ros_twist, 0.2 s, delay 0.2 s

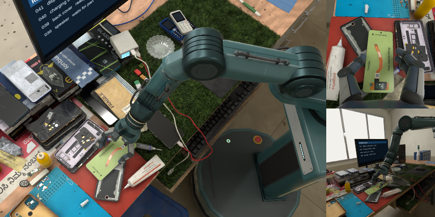R 646 29 39, 51 43 -74, 72 -68 10, 60, tips 0 -38 122, 10 37 123, -10 37 123. Camera 601 328 955, -12 -43 -89, -99 7 10

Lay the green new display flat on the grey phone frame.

twist: {linear: {x: -0.005, y: -0.001, z: -0.029}, angular: {x: 0.03, y: -0.05, z: 0.00}}
gripper: {position: 0.062}
thumb: {thumb_x: 0.000, thumb_y: 0.000, thumb_z: 0.000}
index: {index_x: 0.000, index_y: 0.000, index_z: 0.000}
middle: {middle_x: 0.000, middle_y: 0.000, middle_z: 0.000}
